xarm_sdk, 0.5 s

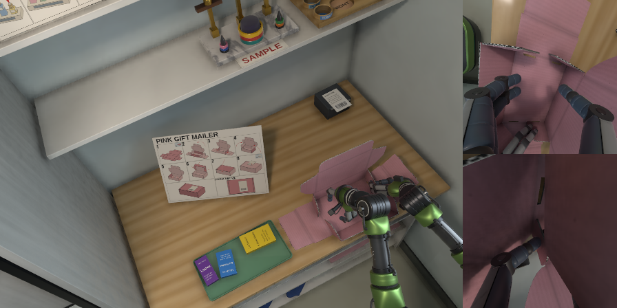R 678 -123 40, 71 28 -64, -17 96 24, 0, tips 0 -5 145, 12 9 147, -12 9 146. L 640 77 108, 23 6 -97, 96 16 23, 59, tips 0 39 145, 12 -37 146, -12 -38 147. Base. Camera 181 512 1411, 55 -13 -83, -42 -90 -14
right.set_servo_cartesian([678.0, -123.2, 40.2, 159.5, 46.9, 174.6])
right.set_gripper_position(0)
right.move_thumb(0.0, -5.2, 144.5)
right.move_index(11.5, 9.4, 146.8)
right.move_middle(-11.5, 9.5, 146.4)
left.set_servo_cartesian([639.9, 76.8, 108.2, 166.5, -1.5, 99.5])
left.set_gripper_position(399)
left.move_thumb(0.0, 38.7, 145.5)
left.move_index(11.5, -37.4, 146.2)
left.move_middle(-11.5, -37.8, 146.8)
base.move(0.0, 0.0, 0.0)

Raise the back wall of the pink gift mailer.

right.set_servo_cartesian([677.7, -122.9, 35.3, 159.6, 46.6, 174.6])
right.set_gripper_position(3)
right.move_thumb(0.0, 6.8, 139.3)
right.move_index(11.5, -4.6, 140.5)
right.move_middle(-11.5, -4.8, 139.9)
left.set_servo_cartesian([620.5, 104.4, 134.0, 160.2, -2.8, 99.8])
left.set_gripper_position(403)
left.move_thumb(0.0, 38.7, 145.4)
left.move_index(11.5, -37.6, 146.2)
left.move_middle(-11.5, -38.4, 147.0)
